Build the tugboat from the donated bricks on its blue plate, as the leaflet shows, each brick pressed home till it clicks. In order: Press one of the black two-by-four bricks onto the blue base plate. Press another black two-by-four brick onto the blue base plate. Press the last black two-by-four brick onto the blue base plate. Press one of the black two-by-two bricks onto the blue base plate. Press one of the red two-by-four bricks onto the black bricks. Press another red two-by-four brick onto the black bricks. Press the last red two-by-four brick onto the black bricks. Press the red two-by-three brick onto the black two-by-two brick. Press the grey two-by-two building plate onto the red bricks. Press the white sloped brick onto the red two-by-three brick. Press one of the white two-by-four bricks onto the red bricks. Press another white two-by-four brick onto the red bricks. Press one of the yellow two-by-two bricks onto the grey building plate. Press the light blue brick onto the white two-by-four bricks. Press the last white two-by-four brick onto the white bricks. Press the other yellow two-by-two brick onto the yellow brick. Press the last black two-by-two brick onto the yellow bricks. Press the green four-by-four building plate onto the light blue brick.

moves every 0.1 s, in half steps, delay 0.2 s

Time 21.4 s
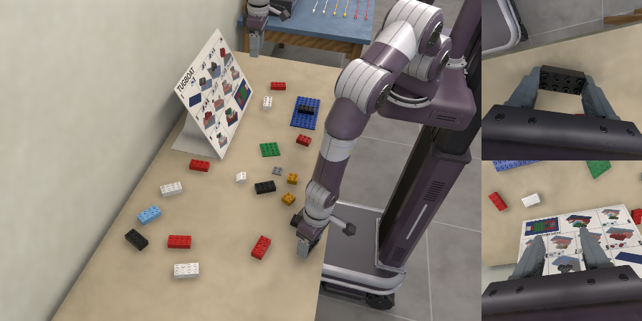C545 R517664547500600500473500404054e573566549 L553731403500600500436500423062e564607414

L510476586500518500500
Re502500501 L511484599501522498500e471480558
Re500502500 L512488602501522498500e463486559
Re501502498 L511490603502522501500e466492569
L511492606502524501500
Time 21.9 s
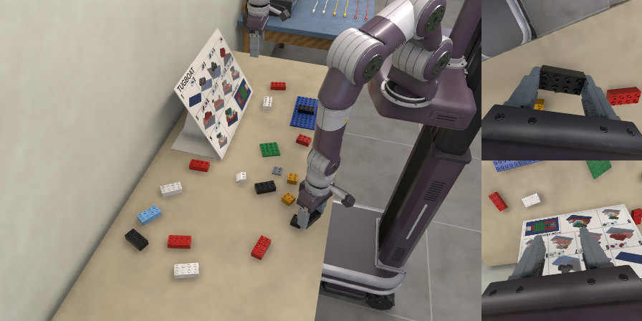C545 R517664547500600500473500404054e573566549 L555724423500600499426500433062e560597424

L514494608502524501500
L514496608502524501500
L514498608503524499500
L514498608503524499500
L513496607504524501500
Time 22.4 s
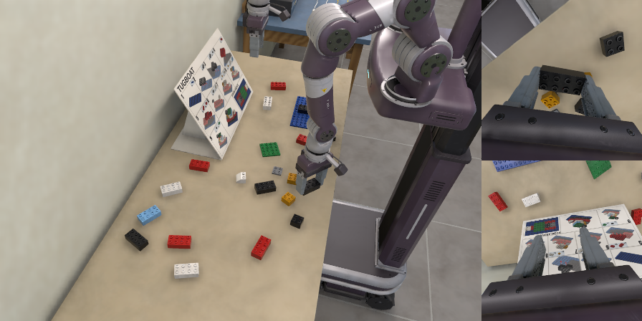C545 R517664547500600500473500404054e573566549 L558722452500600499413499451062e552596449

L513496607504524501500
L513498607503524499500
L513500607503524499500
L510498608503524499500
L510498608503524499500
